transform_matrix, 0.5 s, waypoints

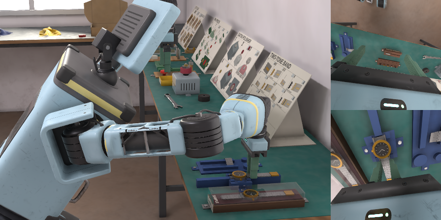R 584 -178 38, 0 1 -100, 0 100 1, 21. L 371 222 287, 0 0 -100, 0 100 0, 110. Base. Camera 145 -1510 693, 12 94 -31, 99 -13 0
right matrix: -1.000 0.001 0.000 0.584 0.001 1.000 0.005 -0.178 0.000 0.005 -1.000 0.038; gripper: 0.021
left matrix: -1.000 0.000 0.000 0.371 0.000 1.000 0.000 0.222 0.000 0.000 -1.000 0.287; gripper: 0.110
base: 0.000 0.000 0.000

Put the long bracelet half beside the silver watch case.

right matrix: -1.000 0.001 -0.001 0.585 0.001 1.000 0.005 -0.178 0.001 0.005 -1.000 0.038; gripper: 0.036
